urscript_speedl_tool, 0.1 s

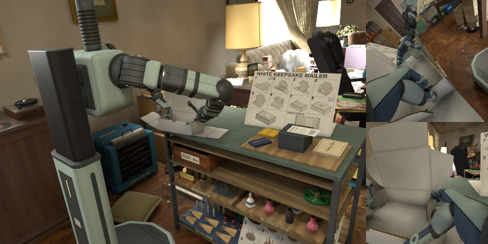R 20 497 1357, -60 60 53, 65 -3 76, 81, tips 15 -24 95, 16 103 96, 3 102 97, -11 103 95. L -152 510 1449, -11 98 -15, -85 -1 53, 1, tips 13 -28 105, 17 -41 104, 3 -43 104, -10 -43 103. Base. Camera 1283, -3 35 94, 100 9 0

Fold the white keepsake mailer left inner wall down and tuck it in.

speedl(in_tool([-0.002, 0.003, 0.001, 0.00, 0.00, 0.00]), a=5) # right
rq_move(0) # right
set_thumb([0.000, 0.000, 0.000]) # right
set_index([0.000, 0.000, 0.000]) # right
set_middle([0.000, 0.000, 0.000]) # right
set_ring([0.000, 0.000, 0.000]) # right
speedl(in_tool([-0.004, -0.002, 0.001, 0.00, 0.01, 0.04]), a=5) # left
rq_move(249) # left
set_thumb([0.000, 0.011, -0.005]) # left
set_index([0.000, -0.013, 0.001]) # left
set_middle([-0.001, -0.010, 0.000]) # left
set_ring([-0.001, -0.014, -0.007]) # left
set_base([0.000, 0.000, 0.00])
